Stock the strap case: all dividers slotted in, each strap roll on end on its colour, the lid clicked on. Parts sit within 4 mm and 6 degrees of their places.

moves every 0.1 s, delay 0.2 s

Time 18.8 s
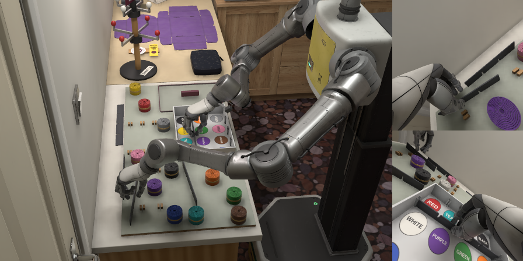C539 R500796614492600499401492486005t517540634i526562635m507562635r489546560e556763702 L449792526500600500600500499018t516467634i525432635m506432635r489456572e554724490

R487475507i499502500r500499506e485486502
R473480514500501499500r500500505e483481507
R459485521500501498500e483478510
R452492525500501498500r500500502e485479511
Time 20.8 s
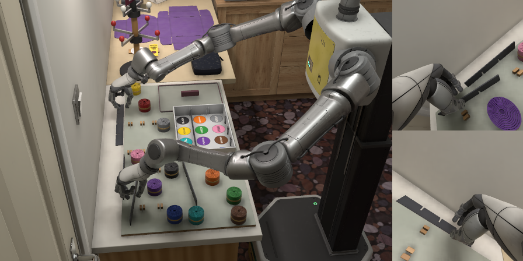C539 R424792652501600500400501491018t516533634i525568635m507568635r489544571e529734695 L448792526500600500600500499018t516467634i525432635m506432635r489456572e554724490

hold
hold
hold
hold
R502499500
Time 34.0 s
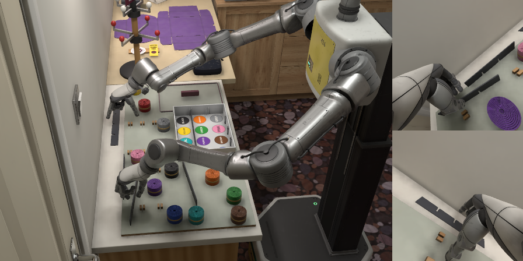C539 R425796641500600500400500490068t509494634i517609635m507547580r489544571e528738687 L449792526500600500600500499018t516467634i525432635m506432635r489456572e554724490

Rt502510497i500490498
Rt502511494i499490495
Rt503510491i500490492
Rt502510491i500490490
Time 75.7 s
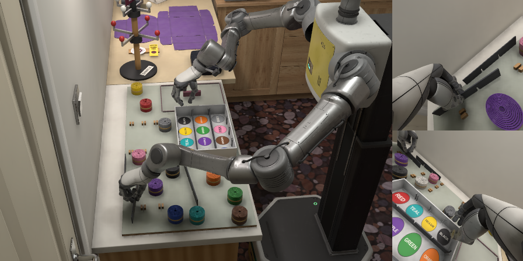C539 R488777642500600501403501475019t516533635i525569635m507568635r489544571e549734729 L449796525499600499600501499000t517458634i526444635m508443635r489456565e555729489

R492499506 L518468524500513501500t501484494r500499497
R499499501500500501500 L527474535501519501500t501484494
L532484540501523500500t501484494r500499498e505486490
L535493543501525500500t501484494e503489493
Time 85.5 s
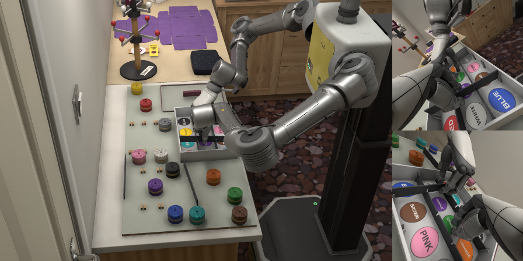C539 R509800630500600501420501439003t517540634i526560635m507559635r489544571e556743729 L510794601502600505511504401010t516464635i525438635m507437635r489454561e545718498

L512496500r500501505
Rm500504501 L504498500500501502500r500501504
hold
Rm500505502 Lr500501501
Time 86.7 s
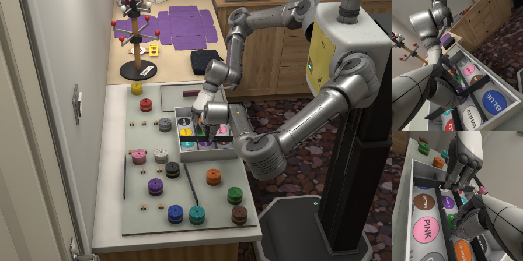C539 R509801630500600500446500416004t517541634i526560635m506562636r489544571e552735732 L515791601491600504508505400002t517459635i526440636m506440636r489456571e549722494

R502499500500488499500 Lt501491496i498505497m500505496r500500498
R501501500500494499500 Lt502485493i498507496m500507495r500500497
R501504499m500500501 Lt502484493i498509496m499508495r500500497
R502505499m500500501 Lt501485495r500500497
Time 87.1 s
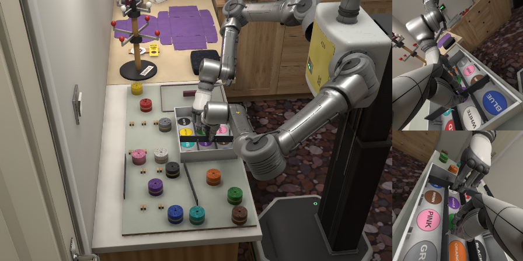C539 R509801631500600501468500405005t517540634i526560635m507563636r489544571e546723733 L515791601491600504508504400000t517457634i526441636m507442635r489456570e549722494

R502506500 Lt501485495r500500497
R502507500t500501500 L501497499501500499500t501485495r500500497
Rm500500501 L500496499501500497500t501485494r500499497
Rm500499500 L500494499502500496500t501485494r500499497
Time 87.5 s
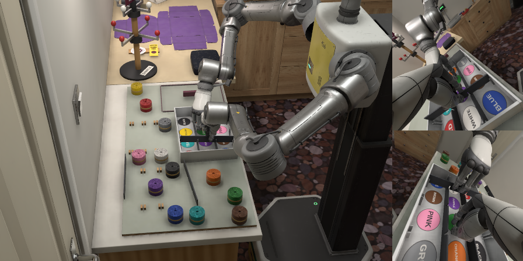C539 R509801630500600500469500405005t517540635i526560635m507562636r489544571e545722732 L515792601491600504508505400000t517456634i526442635m506442635r489456566e549722494

L500494500502500496500t501485494r500499497
L500494500501500497500t501485494r500499497
L500495500501500497500t501485494m500508497
Rt500502499 L500495499t501485494r500499498
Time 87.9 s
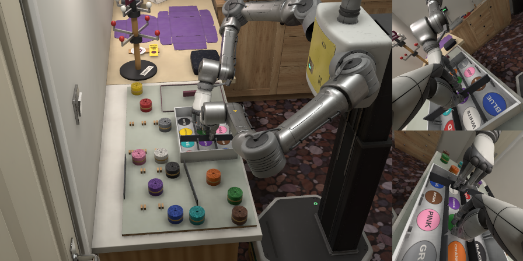C539 R509801630500600501469501405005t517539635i526560635m507561636r489544571e545722732 L515790601496600506508506401000t517456634i526442635m506442635r489455562e548719494

L500495499t501485495r500499499
Rt500503499 L501495499t501485494
Rm500499500 L501495499500499499500t501485494
Lt501485494i498508497
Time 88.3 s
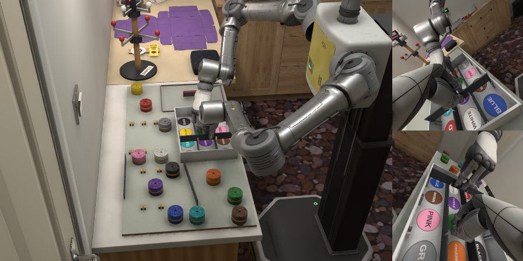C539 R509801630500600501469501405005t517539634i526560635m507561636r489544571e545722732 L515788600498600507508507401000t517456634i526442635m507442635r489454560e547717493

Lt500485494
Rt501504500 Lt500485494
Lt500485494
R502505501m500498499 Lt500485494
R502498500 L500500500500501500500t500485494
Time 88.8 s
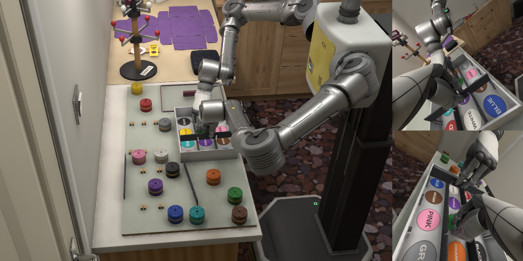C539 R509801630500600501469501405005t517540635i526560635m507561636r489544571e545722732 L515787600499600507509507401000t517456634i526442635m507443635r489454560e547716493

R502488499 L500501500t500485494
R501472499m500501500 L501501499t500485494
R501461501t500498500 L502502499t500485494
R501461510 L502503499t500485494
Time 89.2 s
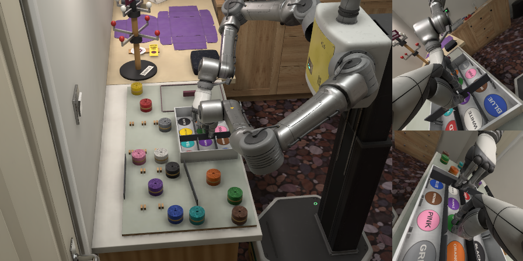C539 R509798630500600501469501405001t517543634i526560635m507560635r489544571e545721732 L514788600500600507508507401000t517456634i526442635m507443635r489454560e547716493

R499468519 L502505500t500485494
R498478526t500499500 L501506500t500485494
R498488525 L501508500t500485494
R499495516 L501510500t500485494
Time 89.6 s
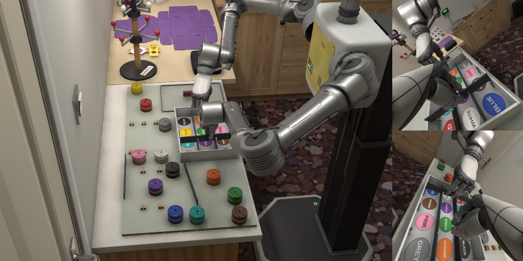C539 R508784636500600500469500405003t517541634i526560635m507561635r489544571e546710737 L515789600500600507508507401000t517456634i526442635m507443635r489454560e547717493

L501512500t500485494
L501513499t500485494
R501500499 L501513499t500485494
L501510499t500485494
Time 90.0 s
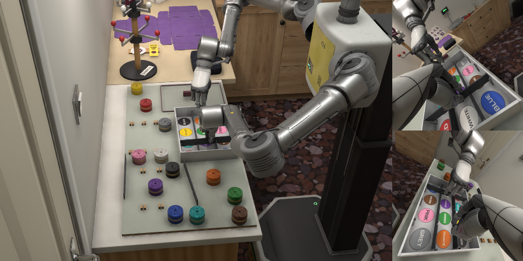C539 R508782642500600500469500405003t517541634i526560635m507561635r489544571e550703741 L515794600500600507508507401000t517457634i526442635m507443635r489454560e548720494

L501507499t500485494
L502504500t500485494
Lt500485494
Lt499485494
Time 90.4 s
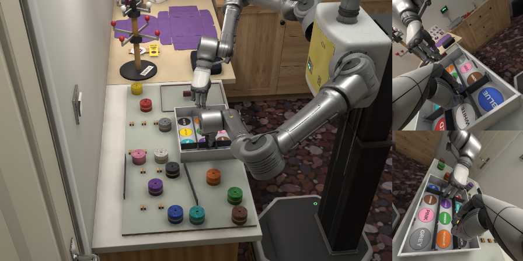C539 R508782642500600500469500405003t517541634i526560635m507561635r489544571e550703741 L514798600500600507508507401000t517456634i526442635m507443635r489454560e548723495

Lt499485494
Rt500497500i500503500m500502500 Lt499489496i499506498m500505497
Rt499494500i500506500m500506500 L501499499t500496499i500502499m500502499
R501498499t499493500i500507500m500507500 L501498499t500501500i500499500m500499500
hold
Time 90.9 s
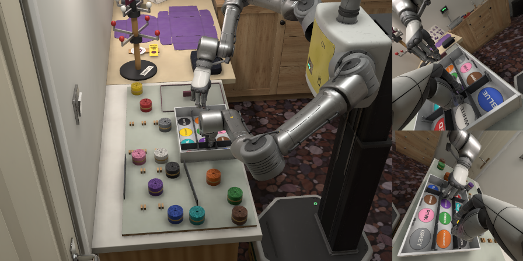C539 R508782642500600500469500405004t517540634i526561635m507561635r489544571e550703741 L515798600499600507508507401000t517457634i526442635m507443635r489454560e548723495

R501499499 L501497500i499499500m500499500
L501497500t500501500i500499500m500499500
R501500500 L501496500t500503500i500497500m500497500
L502489499t499507500i500493500m500492500r500501503e496488499
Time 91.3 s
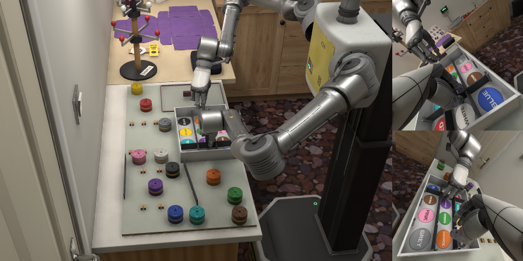C539 R508782641500600500469500405018t516534634i526568635m507568635r489544571e550703741 L514798600499600507509507401002t517459634i526440635m507441636r489454560e548723495

L501480498t499507500i500493500m500492500r500501506e496484497
R502499499 L499474495500499500500r500501506e498482494
R502499497 L496472490500497500500r500501506e501481491
R500499487500504500500 L489472477499492500500i500499500r500501505
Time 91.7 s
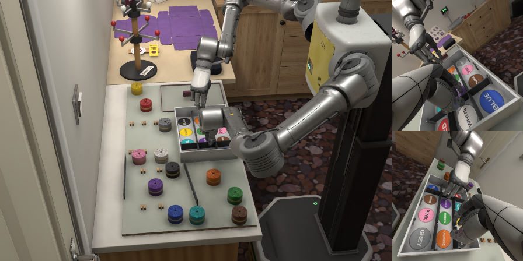C539 R508782642500600500469500405018t516534634i526568635m507568635r489544571e550703741 L514794600499600507508507401014t516464634i526434635m507434635r489454563e548719494

R498500475500508500500 L482473465499487499500r500502504
R496501461500512500500 L478477456499484499500
R495500452500514501500e477537468 L476481454499484499500
R495500447500516501500e475539461 L476484453499484499500
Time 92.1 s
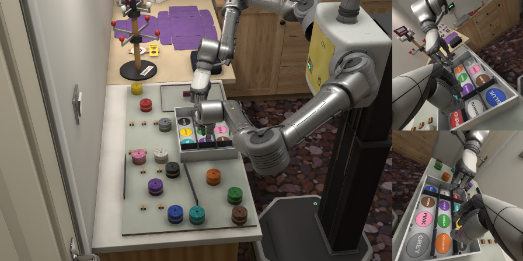C539 R507782637501600500464501407018t516533634i526568635m507568635r489544571e548708739 L510783592499600506519506402018t516466634i526432635m507432636r489456570e551711487

R495500446500517501500e475539454 L475484453499483499500
R495500446500517501500e476537449 L476484453499483499500
R495500447500516501500 L476484454498483499500
R495500447500516501500 L476484454498483500500
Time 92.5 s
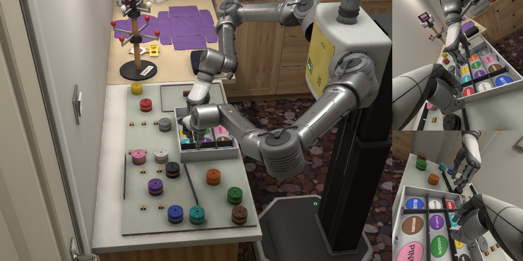C539 R504783617501600501444501417018t516533634i526568635m507568635r489544571e538723724 L499775573499600505542504409018t516466634i526432635m507432636r489457571e559704478

R495500447500517501500 L476484454498483500500
R495500446500517501500 L476484454498483500500
R495500446500517501500e488516435 L476484454498483500500e508486494
R495500447500516501500e491511435 L477485456499484500500
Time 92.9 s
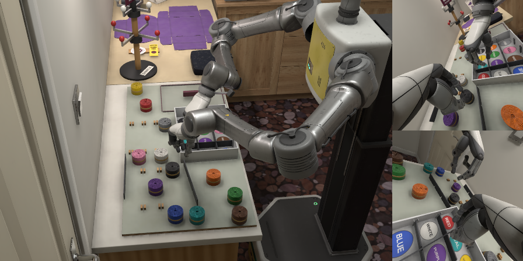C539 R502783595501600501426501432018t516533634i526568635m507568635r489544571e530735701 L489769553500600503562502422018t516466634i526432635m507432636r489457571e566699472

R494500448500516502500e495509435 L478487458499485500500
R494501448500516501500e500508434 L482491466498487500500
R495503449500516501500e503504435 L487495475498490500500
R496508453500515501500 L494498488
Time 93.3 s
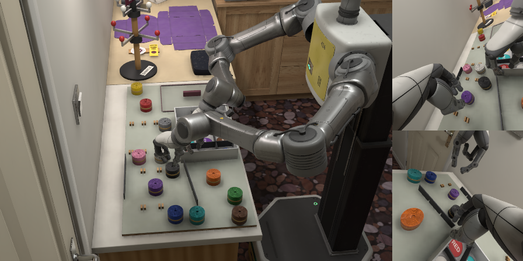C539 R499784573501600501413501451018t516533634i526568635m507568635r489544571e526741674 L479764535500600502579501438018t516466634i526432635m507432636r489457571e569694469

R496514459500513502500
R498519473500509501500 L501499502
R499520487499505501500
R500513497
